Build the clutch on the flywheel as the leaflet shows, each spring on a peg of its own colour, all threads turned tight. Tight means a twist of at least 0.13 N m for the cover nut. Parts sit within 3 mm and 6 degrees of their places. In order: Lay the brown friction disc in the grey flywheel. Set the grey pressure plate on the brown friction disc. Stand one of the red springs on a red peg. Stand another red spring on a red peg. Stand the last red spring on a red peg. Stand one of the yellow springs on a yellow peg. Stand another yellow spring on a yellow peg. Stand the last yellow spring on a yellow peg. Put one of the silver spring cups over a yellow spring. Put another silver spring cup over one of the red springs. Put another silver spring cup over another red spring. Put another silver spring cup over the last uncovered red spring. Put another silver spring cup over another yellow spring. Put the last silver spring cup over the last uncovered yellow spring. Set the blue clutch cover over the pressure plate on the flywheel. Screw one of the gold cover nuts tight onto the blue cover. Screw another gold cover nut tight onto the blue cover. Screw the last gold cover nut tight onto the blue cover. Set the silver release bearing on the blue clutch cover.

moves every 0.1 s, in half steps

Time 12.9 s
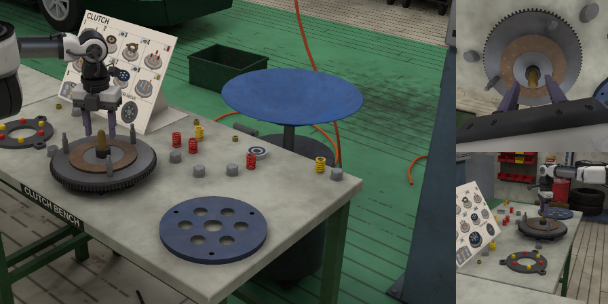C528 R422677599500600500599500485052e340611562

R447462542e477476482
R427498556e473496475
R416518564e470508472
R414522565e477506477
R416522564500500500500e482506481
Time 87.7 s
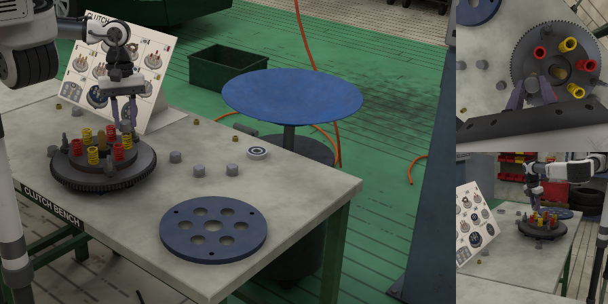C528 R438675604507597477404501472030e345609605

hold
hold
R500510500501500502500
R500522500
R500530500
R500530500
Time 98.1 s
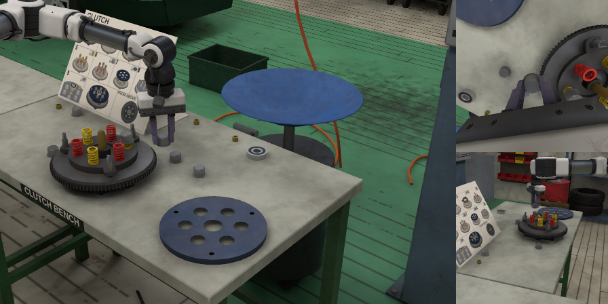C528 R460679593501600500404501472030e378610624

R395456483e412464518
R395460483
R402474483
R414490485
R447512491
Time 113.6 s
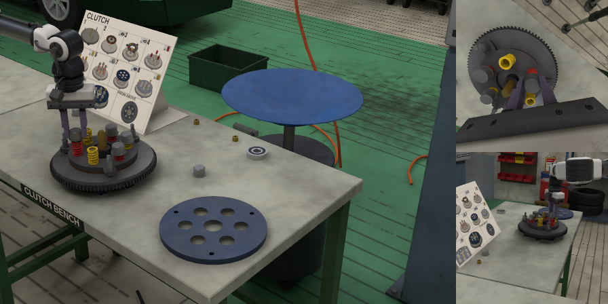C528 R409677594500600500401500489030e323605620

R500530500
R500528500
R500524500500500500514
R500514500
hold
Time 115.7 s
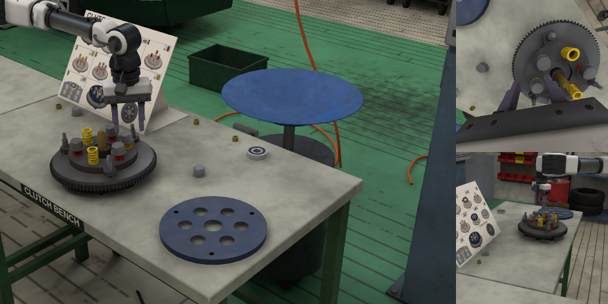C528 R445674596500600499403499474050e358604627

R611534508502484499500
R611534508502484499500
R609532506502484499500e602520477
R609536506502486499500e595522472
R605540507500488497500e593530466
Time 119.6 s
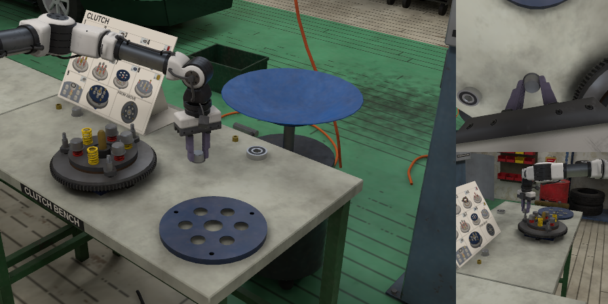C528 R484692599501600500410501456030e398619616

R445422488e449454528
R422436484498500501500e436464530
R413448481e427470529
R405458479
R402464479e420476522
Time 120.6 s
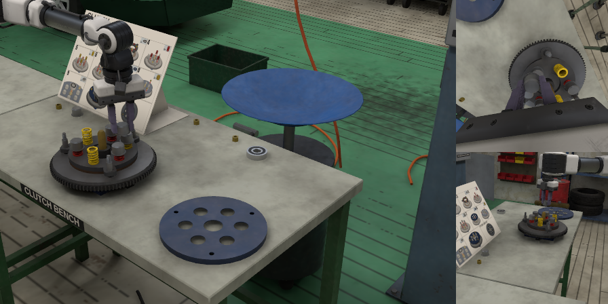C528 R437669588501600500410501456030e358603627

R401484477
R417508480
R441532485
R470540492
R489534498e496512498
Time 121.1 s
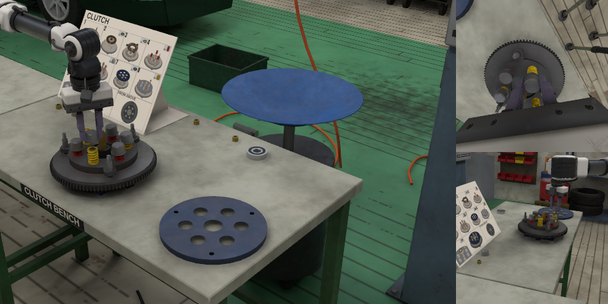C528 R421674584500600500410500456030e341605625

R497520500e498500501
hold
hold
hold
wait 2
R502510499
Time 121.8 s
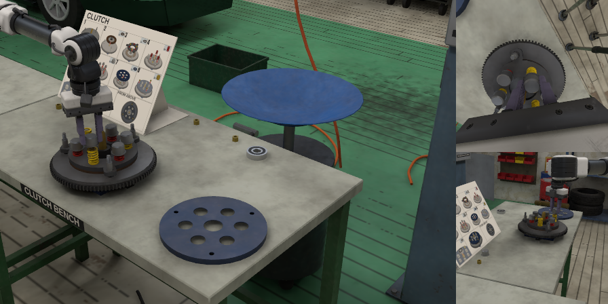C528 R421675584500600500410500456030e341605625

R503520498
R503528498502500499500
R500530500
R500526500
R500522500500500500514
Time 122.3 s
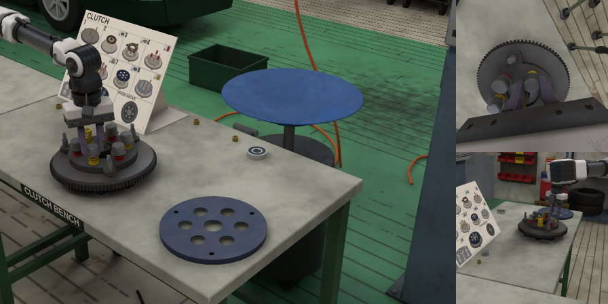C528 R421682584501600501410501456030e342608625

R500514500
hold
hold
R500500500
hold
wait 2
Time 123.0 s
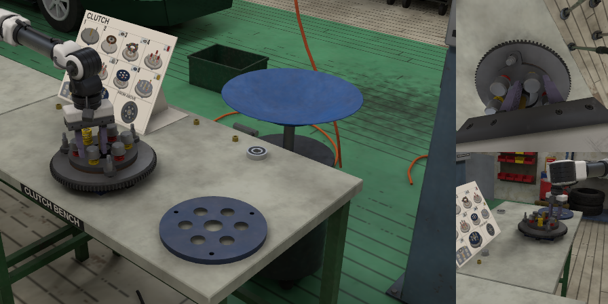C528 R421684584500600500410501456044e343609625

R500486500
R500466500500500500506
R500438503500498500500
R497422510500494500500
R486436542500486500500
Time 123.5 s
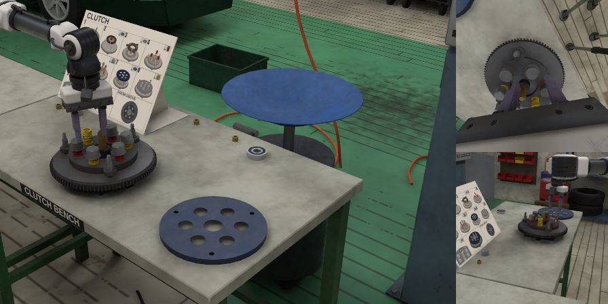C528 R420670585501600501411501453050e341604625

R474464577498476501500e434474483
R467492599498468501500
R467510602500464500500
R467520602500462500500
R467526602500462500500e453510482
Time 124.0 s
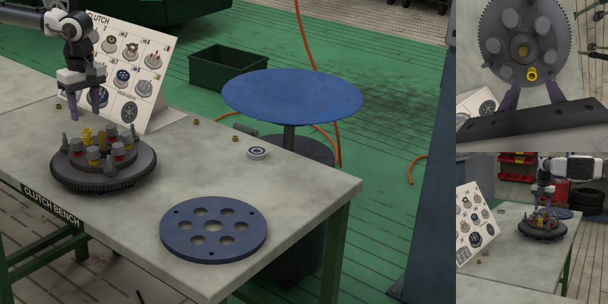C528 R411670611501600499430500429050e323603620

R467526602501460502500e465508485
R467526602501458502500e472508488
R467526602500458500500e476514490
R467524602502458499500e484516492
R467526602503456500500e489514495
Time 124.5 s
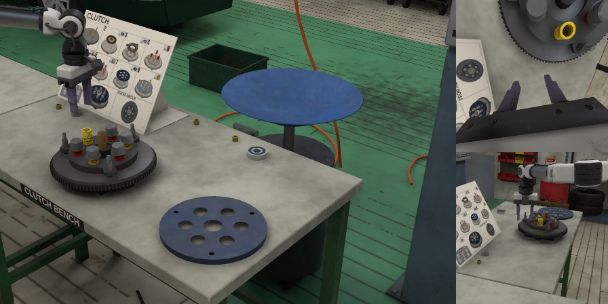C528 R402677638500600500462500408050e316606617

R467526602501456502500e496514498
R468522603500458500500
R468524601500460500500
R468526601503460500500e515514507
R468526601503462500500e521514509
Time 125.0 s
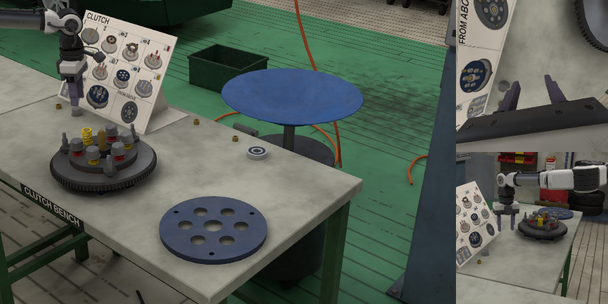C528 R393684665500600500499500400050e317610617

R467524602501464502500e527518510
R468528601500466500500e538520515
R473538590502468499500e540526516
R479546574503474500500e537524511
R488544542503486500500
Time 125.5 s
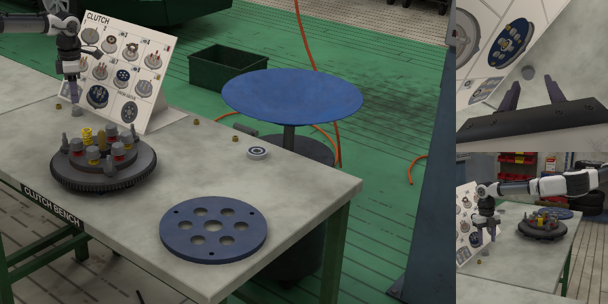C528 R384693688500600499527499404050e326616621

R498536514
R503520500500500500500
hold
R500500500
hold
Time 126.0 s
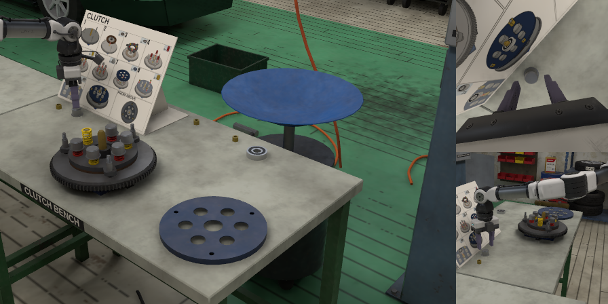C528 R384697688500600499528499404050e328619621

hold
hold
R503508500
R503516500
R501528502
R501536502
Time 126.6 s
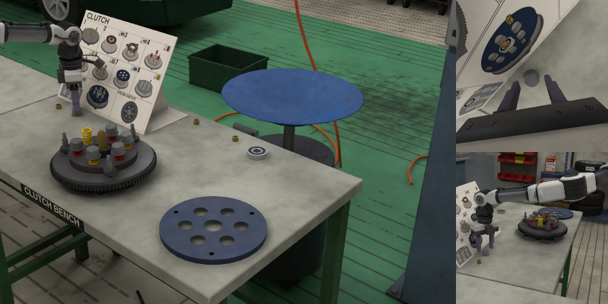C528 R385701688500600499528499404050e329621621

R502532499
R500520500
R500510500
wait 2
R500500500500500500471
hold
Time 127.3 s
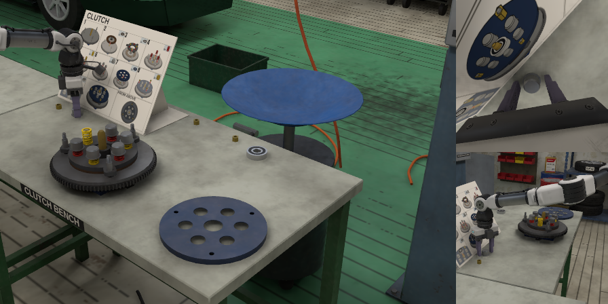C528 R385705688500600499528499404050e330624621

hold
hold
hold
hold
hold
hold
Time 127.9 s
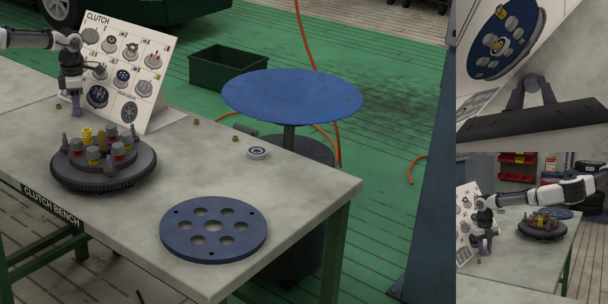C528 R385705688500600499528499404030e330624621

R500484500
R502468496
R509454471e476468497
R519450440
R524450417
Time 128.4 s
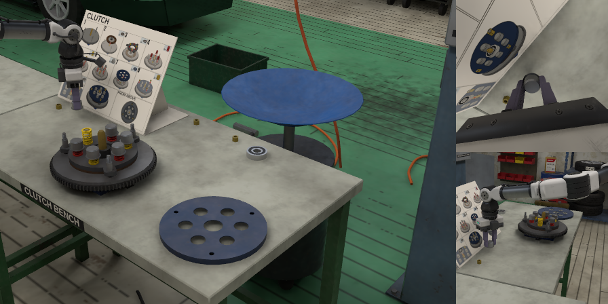C528 R388695680500600500528500404030e325618620

R528456404e455472485
R530460400e465472488
R532462399e473478490
R535462400e480476492
R533462401
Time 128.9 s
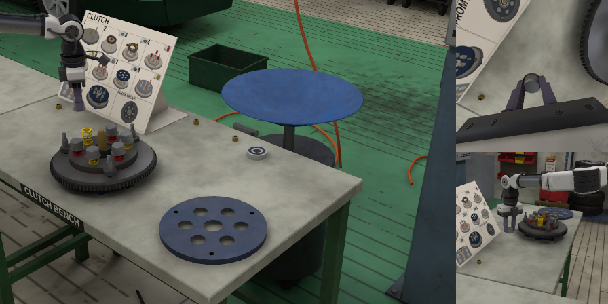C528 R396685654500600500528500404030e316611617

R532462399
R532460399
R532462399e505478504
R533462401
R533462401
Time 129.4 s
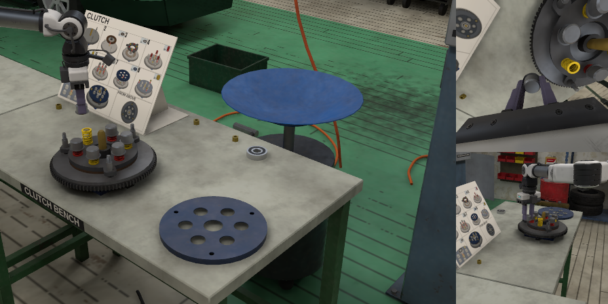C528 R405675628500600500528500404030e316606617

R533464401
R530478408e534488513
R525496421e534492513
R515516452e521506512
R506526481500500500500
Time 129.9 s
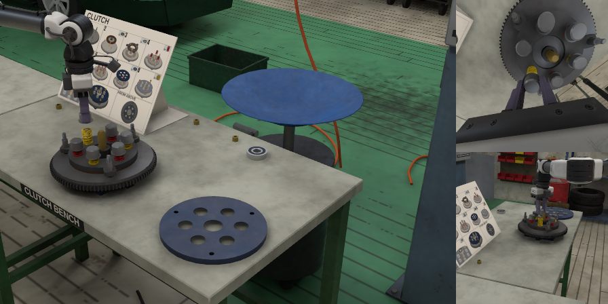C528 R412673609500600500528500404030e323604620

R500522497
hold
hold
hold
hold
R500512503
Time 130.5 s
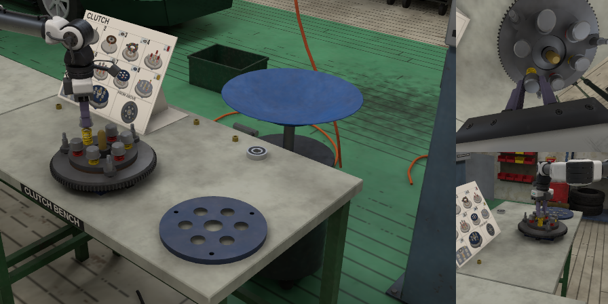C528 R412675609500600500528500404030e323606620

R498524504502500499500
R498530501
R500530500
R500530500
R500524500500500500514
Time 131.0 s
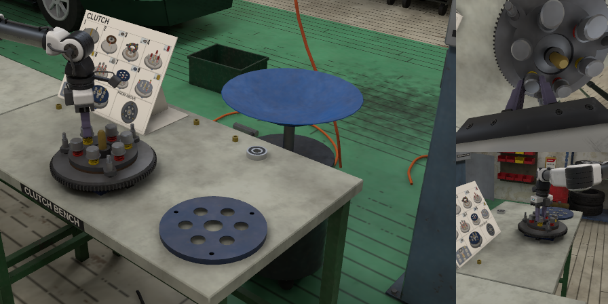C528 R412683610500600501528500404030e323610620

R500514500
hold
hold
hold
hold
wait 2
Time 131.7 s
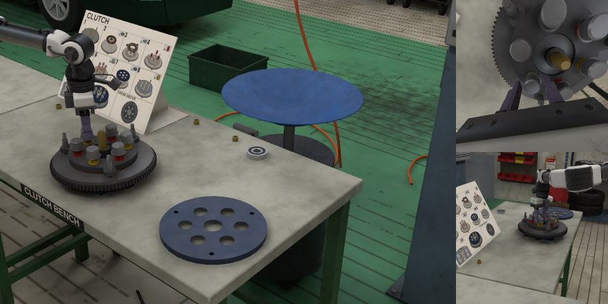C528 R412684610500600501528500404044e323611620

R500486500
R500468500500500500470
R500438500e498464501
R505420494500496503500
R531436471497490507500
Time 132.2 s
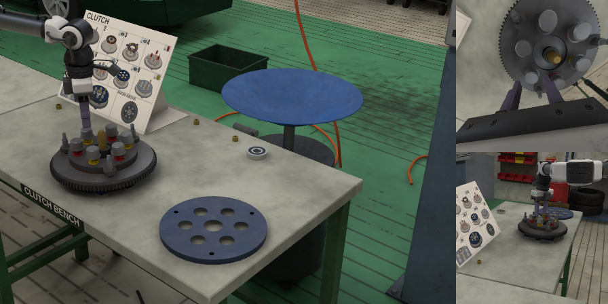C528 R412672609500600501529501404039e323605620

R561466447496484512500e597476530
R578496433494480516500e630490531
R580512429493478517500e634504523
R579520428492478516500e633514512
R577524429492476516500
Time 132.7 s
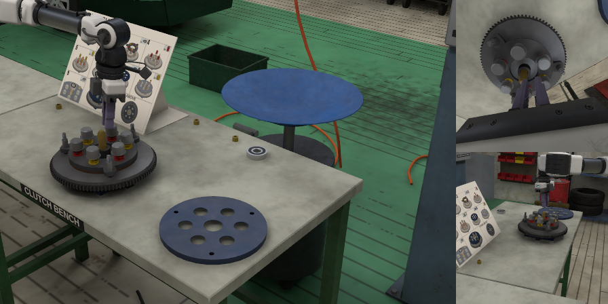C528 R431670593487599494545500411014e354603626

R577526429492474516500
R579526428490474517500
R580526426487474516500e609532477
R579524428486474515500e600532471
R579524428488474514500e593532466
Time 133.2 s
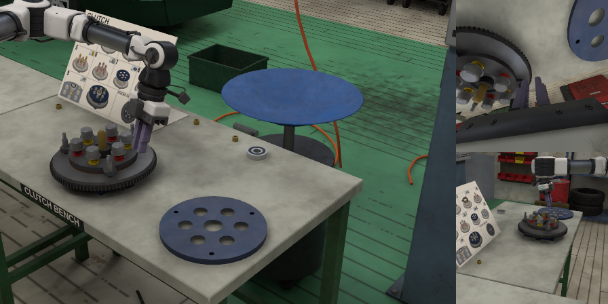C528 R452677574475595479565500424014e385611622

R580526426488474514500e592536460
R583524427485474513500e585536455
R581524428484474512500e580538451
R581524428485474510500e575536447
R583524427487474509500e572534442
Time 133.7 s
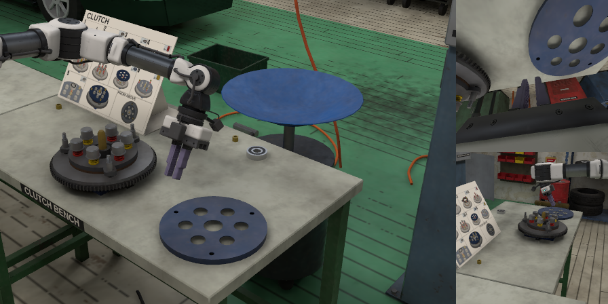C528 R474684554471587460581501442014e408621609

R583524427486476508500e567534438
R581528428485478506500e562534435
R573536437486480505500
R562544449490484502500
R536544472494490502500
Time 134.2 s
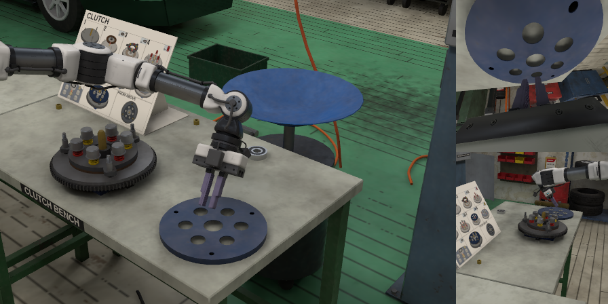C528 R494692537474579445591501458014e423630592

R513534491
R503520500
hold
hold
hold
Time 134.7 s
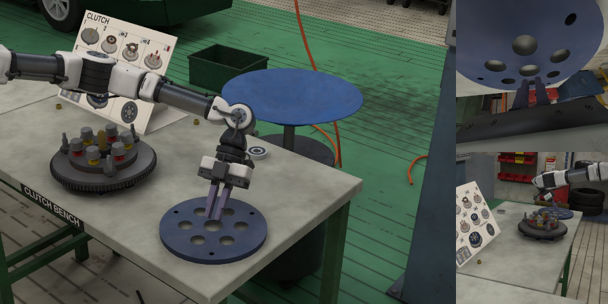C528 R496697536475579444591500460014e425633589

hold
hold
R500504500
R498510501
R498516501
R501520502
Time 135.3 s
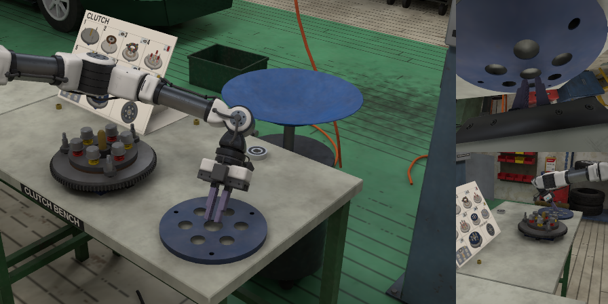C528 R495700536475579444591500460014e424634589

R500520500
R500514500500500500520
R500508500
R500504500
hold
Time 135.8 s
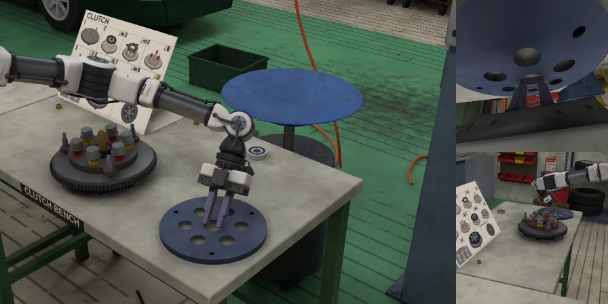C528 R495702536475579444591500460022e425636588

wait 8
R500492500
R500478500e500484510
R500452500e497472517
R500424503e498462521
R495406506499498498500e490454531
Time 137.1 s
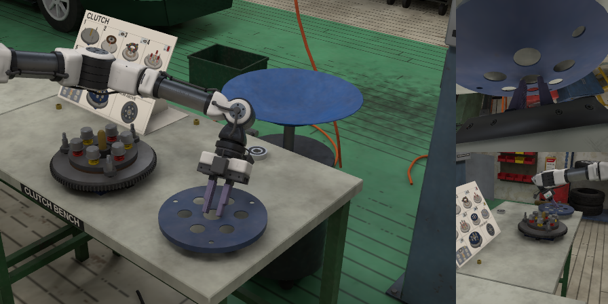C528 R495692536475579444592500460022e424631591

R485400513500496500500
R464410533498494501500
R444426549498492501500
R432446563498492501500
R427456566497490500500e415484570
